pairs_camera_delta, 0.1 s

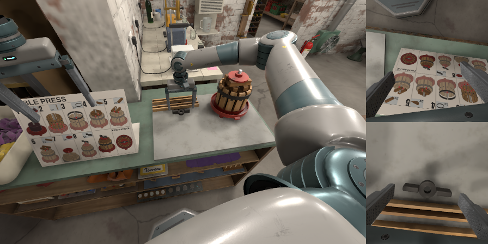R -10 -87 782, 0 65 76, -99 10 -8, 124. L -333 -37 385, 0 65 76, -90 33 -28, 128. Base. Camera 605, 0 -64 -76

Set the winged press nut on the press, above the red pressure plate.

R: position x=+0 y=+14 z=+17 rotation rx=+0.4 ry=-0.3 rz=-0.4 | L: position x=+0 y=+0 z=+0 | base forward=+0 left=+0 turn_left=+0.0
